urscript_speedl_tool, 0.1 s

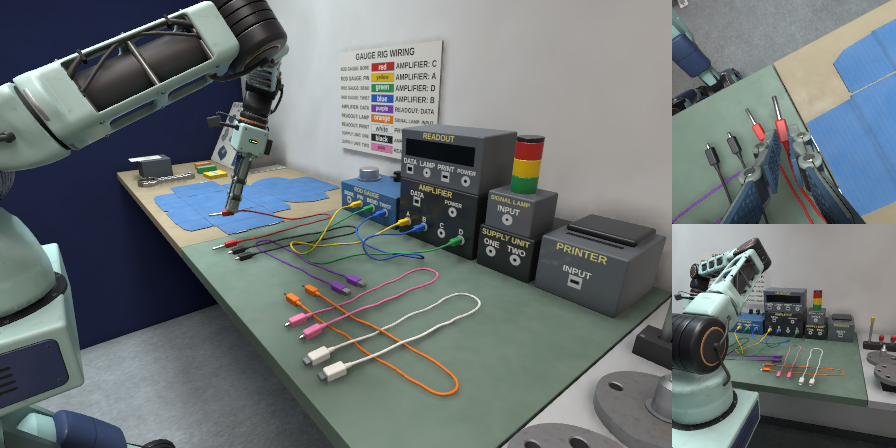R -248 263 875, -32 94 -13, -38 -1 92, 12. Base. Camera 355, -1 35 94, 100 3 0

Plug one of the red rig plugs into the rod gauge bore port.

speedl(in_tool([-0.099, 0.035, -0.094, -0.57, 0.05, 1.52]), a=5)
rq_move(255)
set_base([0.000, 0.000, 0.00])
